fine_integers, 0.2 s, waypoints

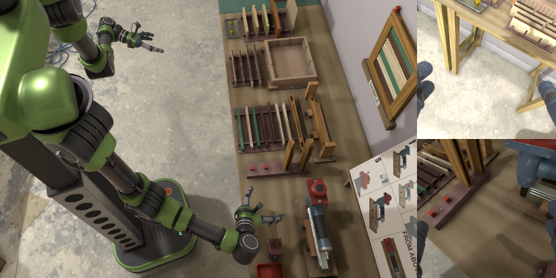R 516 -347 186, 74 37 -56, 41 -91 -6, 126, tips 0 -75 146, 12 74 147, -12 74 147. L 343 583 187, 81 5 -58, 16 -98 14, 116, tips 0 67 146, 12 -66 147, -12 -66 147. Base. Camera 267 -689 1395, 10 48 -87, 94 -33 -7
51572,-34700,18620,-25317,-5010,-13187,12610,0,-7483,14560,1151,7361,14675,-1152,7361,14675,34296,58333,18653,27285,3216,14050,11624,0,6745,14592,1151,-6589,14703,-1151,-6589,14703,0,0,0

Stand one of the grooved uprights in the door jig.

51591,-34716,18601,-25313,-5005,-13195,12610,0,-7483,14560,1151,7361,14675,-1152,7361,14675,38013,55717,18487,27997,2214,12531,9814,0,5645,14592,1151,-5489,14703,-1152,-5489,14703,0,0,0
